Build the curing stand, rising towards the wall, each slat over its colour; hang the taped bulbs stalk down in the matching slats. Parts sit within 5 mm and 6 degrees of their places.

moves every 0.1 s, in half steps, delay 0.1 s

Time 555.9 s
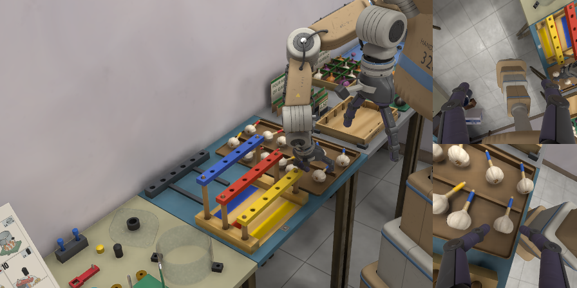C533 R557734566534585540590483461052t500465646i500534647e546635571 L564642466500600500460500592126t500575646i500426647e616565445

R510534510
R510534510i500495500
R508524506t500504500i500495500
R505512503t500504500i500494500
Rt500504500i500494500
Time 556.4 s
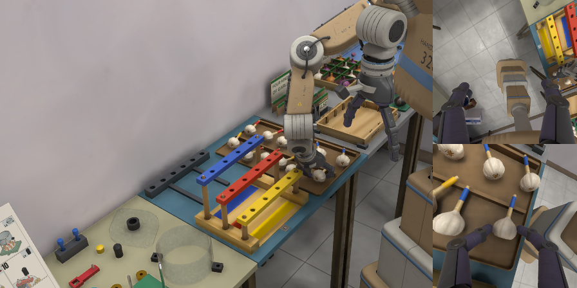C533 R559742568534585540590483461041t500470646i500528647e548640571 L564642466500600500460500592126t500575646i500426647e616565445

Rt500501500i500497499
R502498501t500505499i500491497
Rt500509497i500485495
Rt500511497i500483495
Rt500511497i500483495
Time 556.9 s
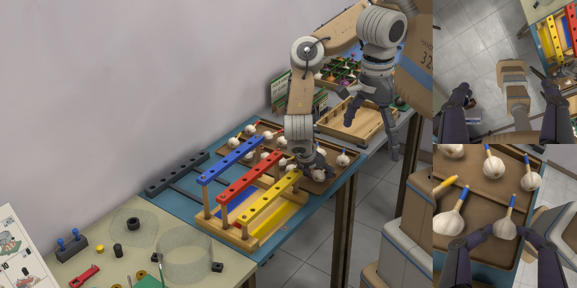C533 R559742568534585540590483461036t500473646i500526646e549640571 L564642466500600500460500592126t500575646i500426647e616565445

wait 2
R504494502
R504480500
R503460499
R500434500493500505500
R498412499484500512500
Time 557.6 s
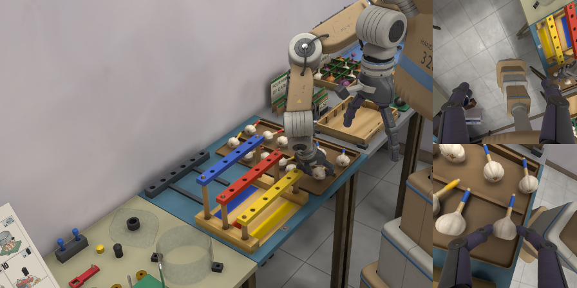C533 R558738568533585540591483461036t500473646i500526646e547637572 L564642466500600500460500592126t500575646i500426647e616565445

R487390495473500522500e467404596
R473378490464502528500e479386602
R459374483461502531500e497388603
R447380476461502531500e511404597
R430394469461502531500
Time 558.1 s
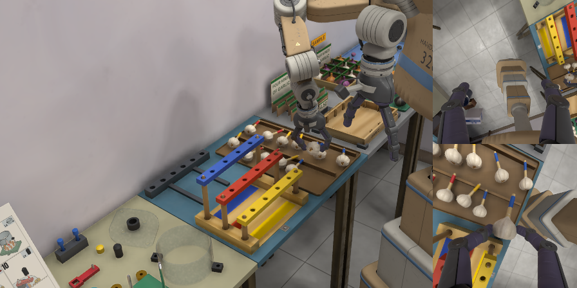C533 R552710566513598515593494464036t500473646i500526646e541612598 L564642466500600500460500592126t500575646i500426647e616564444

R421408465461502531500
R411420459460502533500
R403432457461500534500
R395444455460500533500
R392454451459502535500
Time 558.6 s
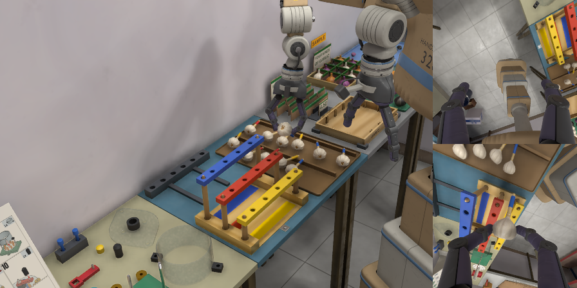C533 R531688556486597482592507462036t500473646i500526646e548601620 L564642466500600500460500592126t500575646i500426647e616565444

R391466450459502535500
R386476450459502535500
R388488451461502534500
R393496454462502532500
R408504460466502529500e489548478
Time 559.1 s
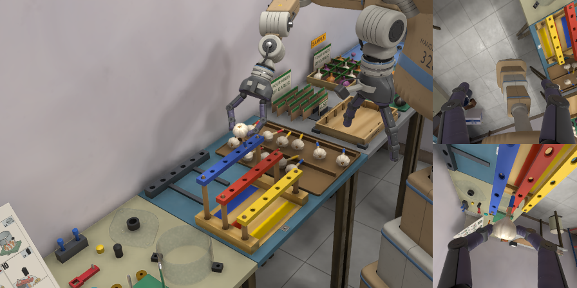C533 R496678541456573447587520455036t500473646i500526646e550610626 L564642466500600500460500592126t500575646i500426647e616565444

R426514469473502524500
R451518476485500515500
R476520485494500508500
R491514491
hold
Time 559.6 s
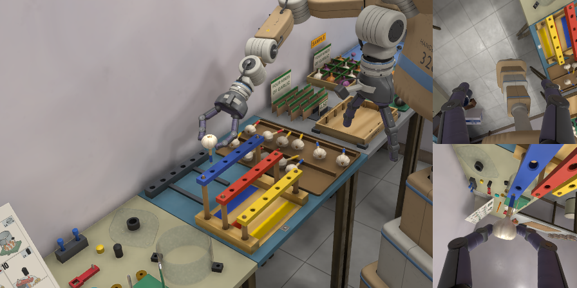C533 R478681533445553435583526450036t500473646i500526646e548620620 L564642466500600500460500592126t500575646i500426647e616565444

hold
hold
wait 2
R504498497
hold
hold
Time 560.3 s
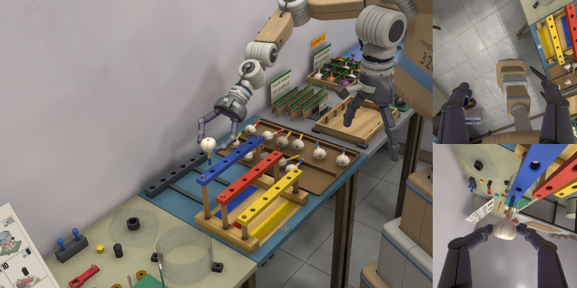C533 R477682533445552435583526450036t500473646i500526646e547621619 L564642466500600500460500592126t500575646i500426647e616565444

R505496498
hold
R503498499498500499500
R505506498
R509514496496500498500
R509518496
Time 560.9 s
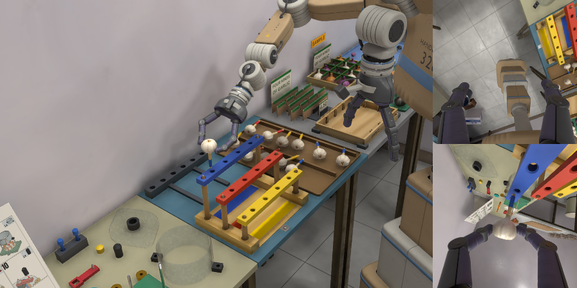C533 R478684533445552435583525450036t500473646i500526646e547621619 L564642466500600500460500592126t500575646i500426647e616565444

R506522497497500501500
R504530497
R503540499
R503542499
R504542497
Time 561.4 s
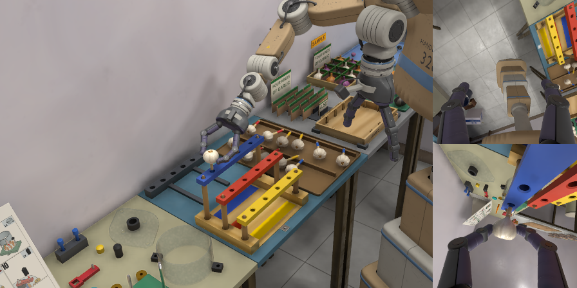C533 R478691532445551434583524450036t500473646i500526646e547627617 L564642466500600500460500592126t500575646i500426647e616565444

R504532500
R504522500
R504510500
hold
R504502500501500498500
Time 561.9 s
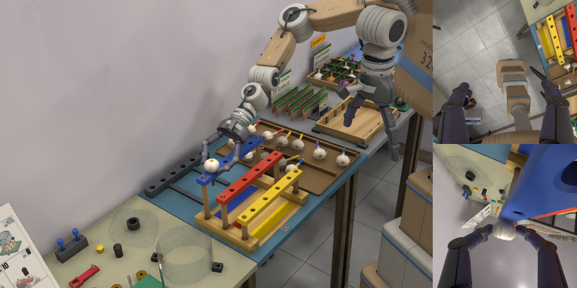C533 R478699532445550433583524449036t500473646i500525646e548632614 L564642466500600500460500592126t500575646i500426647e616565444

hold
R503496499500500500500
hold
hold
hold
hold
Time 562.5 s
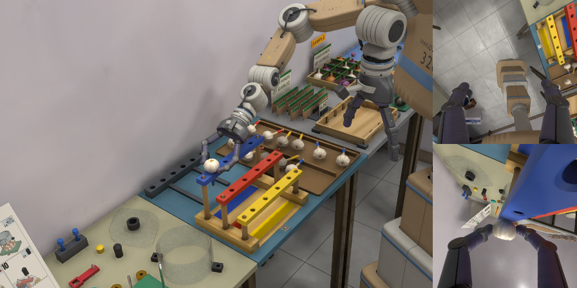C533 R478699532445550433583524449036t500473646i500525646e548632614 L564642466500600500460500592126t500575646i500426647e616565445

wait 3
Ri500485496
Rt500505499i500493499
Rt500499500i500501500
Rt500497500i500502500
Rt500496500i500504500
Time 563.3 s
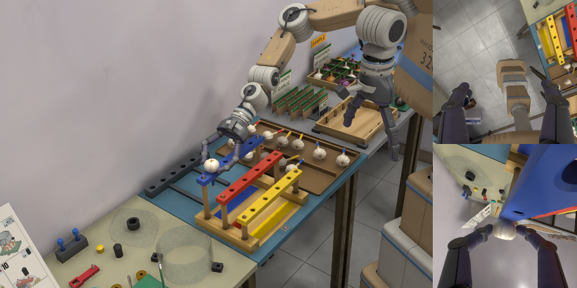C533 R478699532445550433583524449037t500472646i500526647e548632614 L564642466500600500460500592126t500575646i500426647e616565445

Rt500494500i500507500
Rt500496500
Ri500504500
hold
hold
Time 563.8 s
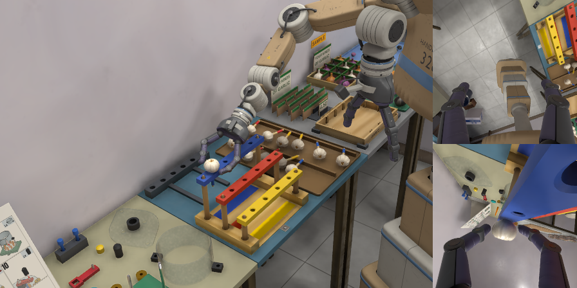C533 R478699532445550433583524449050t500466646i500533647e548632614 L564642466500600500460500592126t500575646i500426647e616565445

Rt500499500
R510490503
R517482511501500498500
R523470517
R527456521
R539448528509500496500
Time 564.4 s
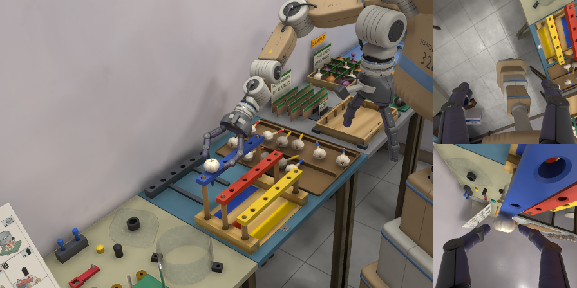C533 R481695535445551434583523449051t500466646i500533647e549629618 L564642466500600500460500592126t500575646i500426647e616565445

R555444537519502490500
R575452547529504484500
R590468557536504479500
R597486564540504476500e509448516
R600502567543504475500e498456504
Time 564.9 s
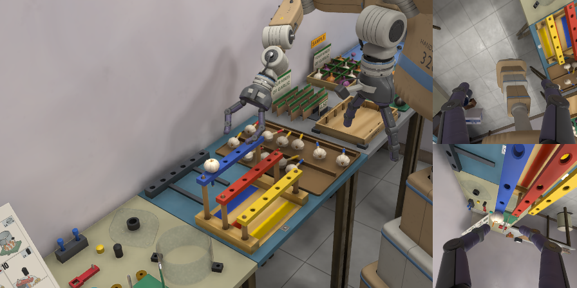C533 R500685548451571449585524452051t500465646i500533647e554616631 L564642466500600500460500592126t500575646i500426647e616565444

R598520566543504475500e491468488
R593536564543504475500e481476472
R589552559543506475500
R584566554545506476500
R574582549545506476500
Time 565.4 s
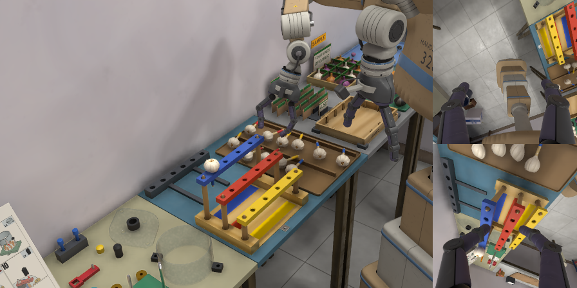C533 R525695566468593482588522457051t500465646i500533647e552609629 L564642466500600500460500592126t500575646i500426647e616565445

R561592539543506475500
R549600531543504475500
R536600522539504478500
R525590513532504483500
R515576506525504486500e495552420
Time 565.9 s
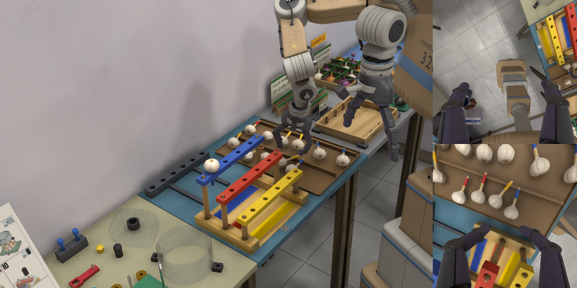C533 R538721576489597520590518461051t500465646i500533647e543619606 L564642466500600500460500592126t500575646i500426647e616565445

R510558503516502491500e500540436
R504538500509500496500
R503520499
R503506499
hold
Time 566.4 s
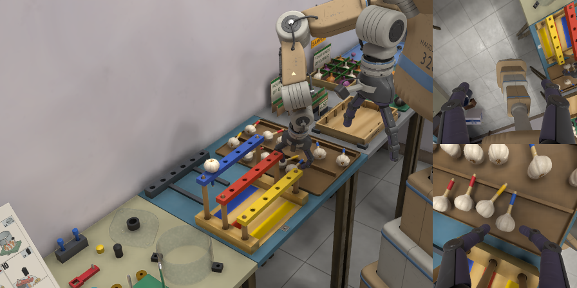C533 R539734577495595531591517462051t500465646i500533647e542629592 L564642466500600500460500592126t500575646i500426647e616565445

hold
hold
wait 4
R500516504t500505500i500495500
R500534509
R501534507i500495500
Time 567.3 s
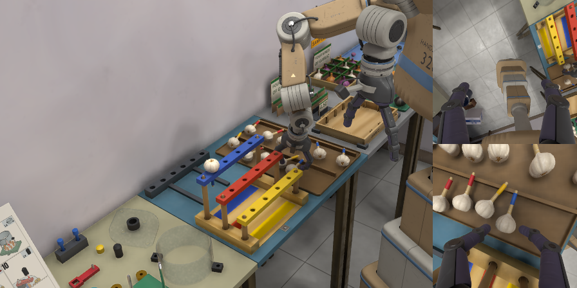C533 R539737577495595531591517462047t500468646i500532647e543630592 L564642466500600500460500592126t500575646i500426647e616565445

R500526504t500504500i500495500
R501514503t500504500i500495500
Rt500504500i500495500
Rt500501500i500497499
Rt500505499i500491498
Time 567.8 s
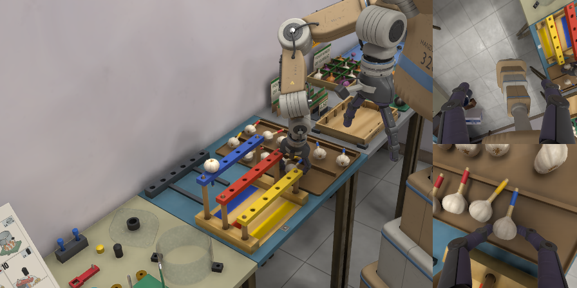C533 R539742578495595531591517462038t500472646i500527647e544635592 L564642466500600500460500592126t500575646i500426647e616565445

Rt500510497i500485495
Rt500511497i500485495
Rt500512497i500484496
Ri500485496
R504494497
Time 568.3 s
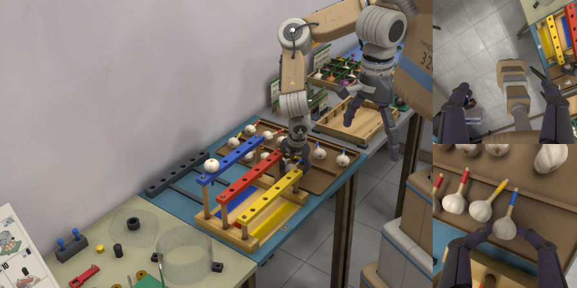C533 R539742579495595531591517462035t500473646i500525646e544635592 L564642466500600500460500592126t500575646i500426647e616565445

R504480497
R503460499497498501500
R502438501490498506500
R500420500479496509500
R496406500467492514500
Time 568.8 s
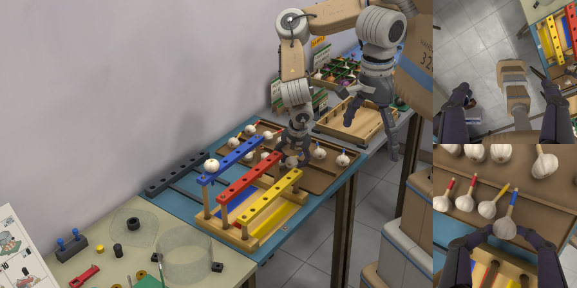C533 R538732578491596525591518462035t500473646i500525646e543629597 L564642466500600500460500592126t500575646i500426647e616565445

R491398495458490518500
R483394489455488521500
R475396484455488521500
R467404478453488520500
R458408473452488522500
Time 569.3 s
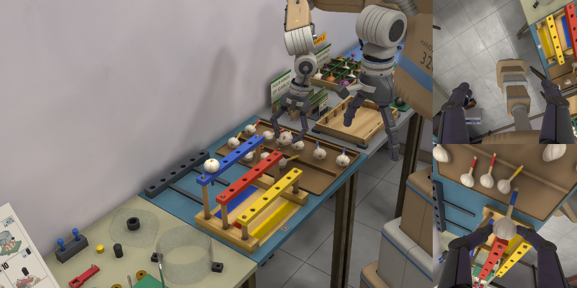C533 R534708575475596489591519464035t500473646i500525646e553615630 L564642466500600500460500592126t500575646i500426647e616565445

R449416468452488522500
R439422461452488522500
R432434457452488522500
R425444453452488522500
R420454450451490524500
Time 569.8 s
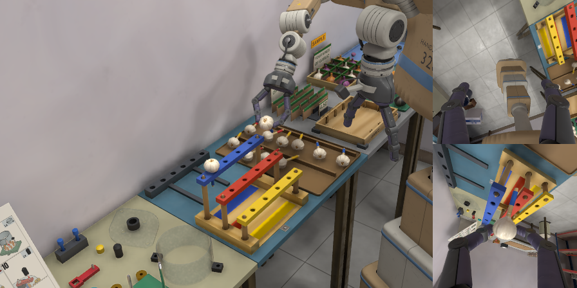C533 R517685564461572443591522465035t500473646i500525646e570614648 L564642466500600500460500592126t500575646i500426647e616565445

R419466447451490524500e467516473
R417480447452488522500e449524455
R419490447455488521500e440540438
R432504454461492518500e444554431
R447512463469494515500
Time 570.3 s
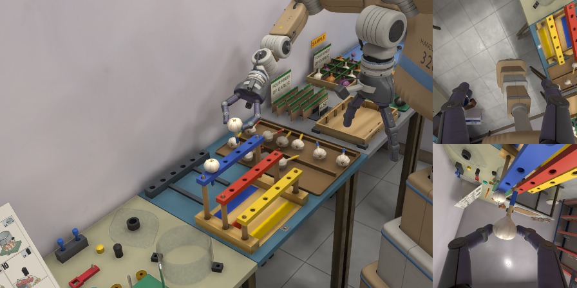C533 R494678549458534416590524465035t500473646i500525646e561620640 L564642466500600500460500592126t500575646i500426647e616565444

R466518470480496512500
R484522480490498506500
R495514488
hold
hold
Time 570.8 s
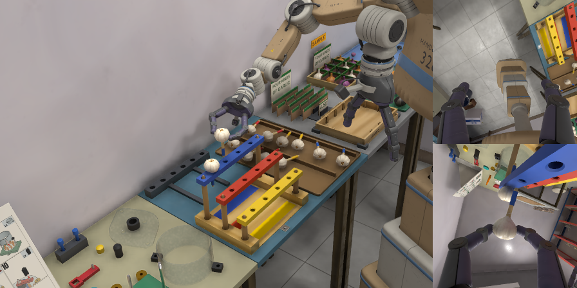C533 R487682544459521411590526464035t500473646i500525646e555631629 L564642466500600500460500592126t500575646i500426647e616565444

hold
hold
R506508497498500499500
R509518496496500498500
R508520498
R505522498
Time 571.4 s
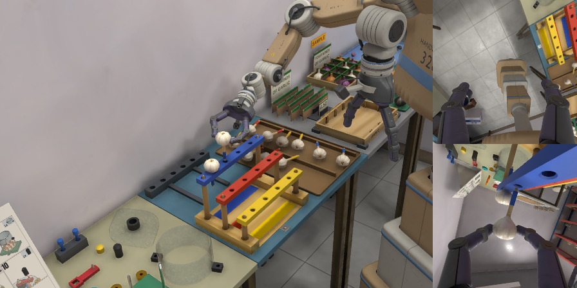C533 R487685544459520411590524464035t500473646i500525646e555633628 L564642466500600500460500592126t500575646i500426647e616565444

R504532497
R504540497
R503542499
R503540499
R504532500
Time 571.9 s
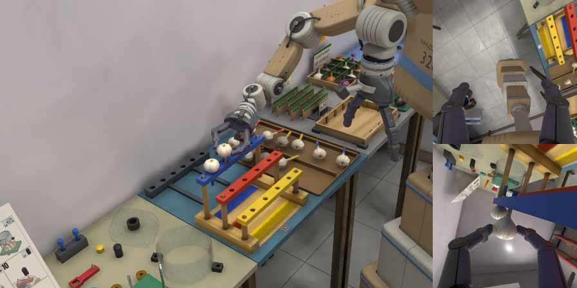C533 R487696544459520411590524464035t500473646i500525646e555641623 L564642466500600500460500592126t500575646i500426647e616565444

R504522500
R505510498
R504504500500502500500
hold
hold
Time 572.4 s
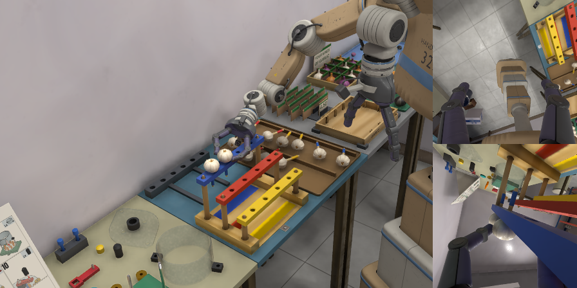C533 R487699543458518411590525463035t500473646i500525646e556646619 L564642466500600500460500592126t500575646i500426647e616565444

R503496499500500500500
hold
hold
hold
hold
R503496499
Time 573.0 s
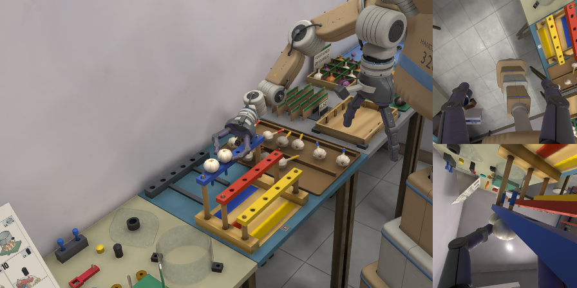C533 R487699543458518411590525463035t500473646i500525646e556646619 L564642466500600500460500592126t500575646i500426647e616565444

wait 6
Rt500509498i500488497
Rt500504499i500495499
Rt500499500i500501500
Rt500497500i500503500
Rt500495500i500504500
Rt500493500i500508500
Rt500496500i500506500
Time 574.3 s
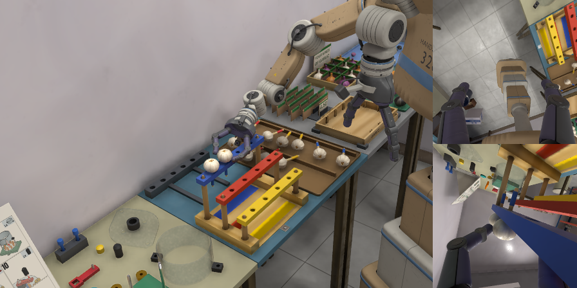C533 R487699544458518411590524463042t500470646i500528647e556646619 L564642466500600500460500592126t500575646i500426647e616565444

Rt500498500
Ri500501500
hold
R504494500
R511490508501500498500
R518484521503500499500
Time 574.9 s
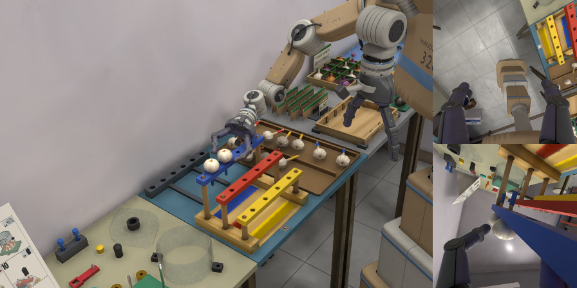C533 R487699544458518411590524463051t500466646i500534647e556646619 L564642466500600500460500592126t500575646i500426647e616565444

R529474534
R539466541505498498500
R551468545520498493500
R564476546534496487500
R576484548543494483500
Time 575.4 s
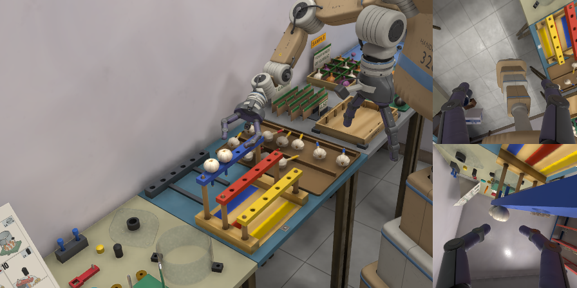C533 R497693554459530414591524466051t500466646i500534647e559634633 L564642466500600500460500592126t500575646i500426647e616565444

R583492549549494481500
R585498548552494480500
R585502548552492480500
R584506547553492478500
R582510546553494478500
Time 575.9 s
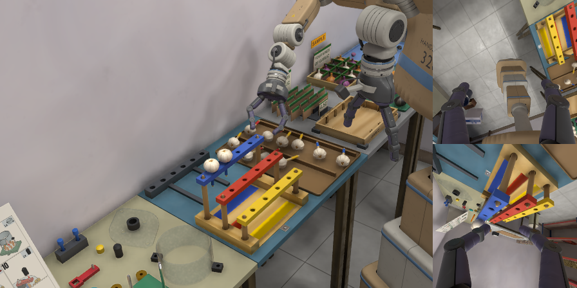C533 R519694568471570434596520480051t500466646i500534647e572616649 L564642466500600500460500592126t500575646i500426647e616565444

R580514545552494480500
R580520545552494480500
R578526544553496478500
R573530542553496478500e434488449
R573540542554496479500e422490431
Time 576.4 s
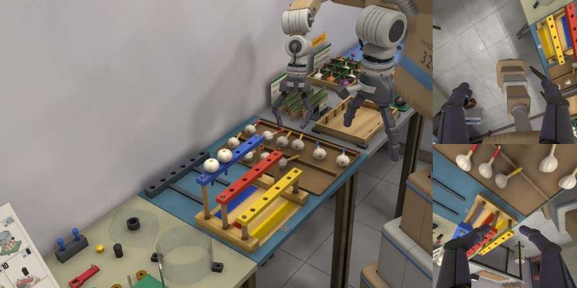C533 R541700581489596472599508491051t500466646i500534647e570614648 L564642466500600500460500592126t500575646i500426647e616565444

R570546538553496481500e416496412
R565554535553494481500e415512395
R560560532552494480500
R549570527552496480500
R541574520549496481500
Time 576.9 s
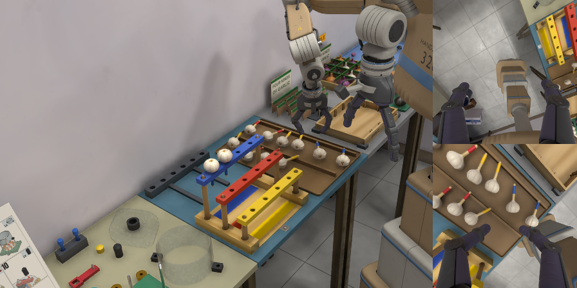C533 R557714592506599515600495496051t500466646i500534647e550616625 L564642466500600500460500592126t500575646i500426647e616565444

R530568512540498485500
R521562507533498488500
R511550506522498493500
R506536501508498498500
R504518500503498499500
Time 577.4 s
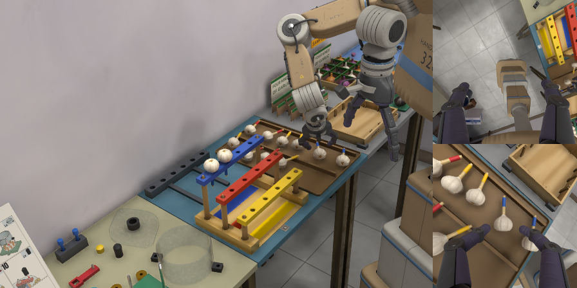C533 R564733596518586548598483494051t500466646i500534647e544633597 L564642466500600500460500592126t500575646i500426647e616565445

R504504502
hold
hold
R503516504t500505500i500495500
R504534509
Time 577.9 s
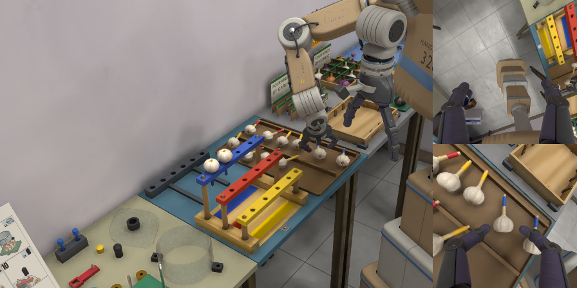C533 R564734596518585549598482495051t500466646i500534647e544635595 L564642466500600500460500592126t500575646i500426647e616565445

R506534510t500505500i500495500
R505524507t500505500i500495500
R504514505t500505500i500495500
Rt500505500i500495500
Rt500501499i500497499
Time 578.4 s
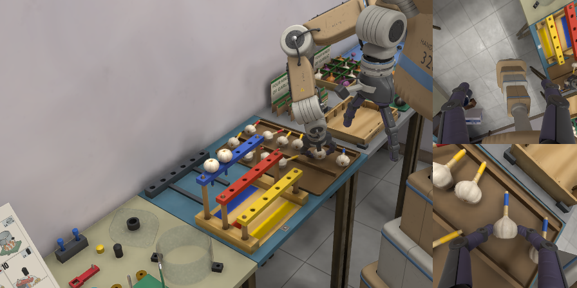C533 R564742599518585549598482495037t500474646i500527647e546640595 L564642466500600500460500592126t500575646i500426647e616565445

Rt500505498i500491497
Rt500509497i500484495
Rt500511497i500483495
Ri500484496
Rt500511497
R503494499
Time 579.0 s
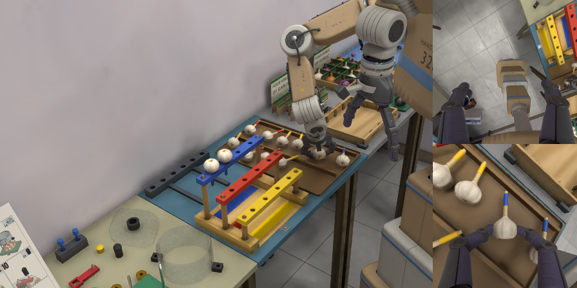C533 R564742599518585549598483495034t500474646i500525646e546640595 L564642466500600500460500592126t500575646i500426647e616565445

R503480499
R501460498
R501436498490502501500
R497414496480502503500
R489394494466502504500e502402606
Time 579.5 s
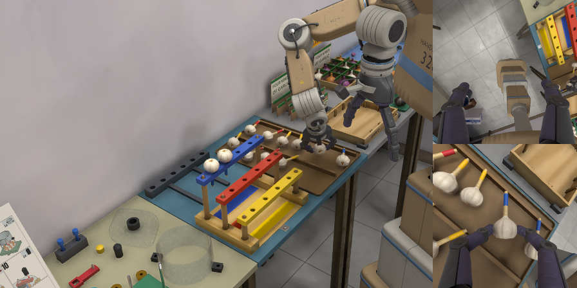C533 R564735598517587546598483495034t500475646i500525646e545635600 L564642466500600500460500592126t500575646i500426647e616565445

R479382489454504505500
R467378482450504505500
R457386475450504505500
R442394464449504507500
R432406457450504505500
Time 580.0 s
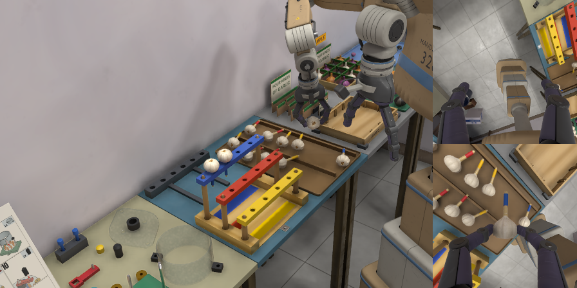C533 R556705594513599507599487498034t500475646i500525646e555611634 L564642466500600500460500592126t500575646i500426647e616565444

R422416451448504504500
R413428446447504506500
R406440443448504508500
R405450440448504508500
R402462438446504507500
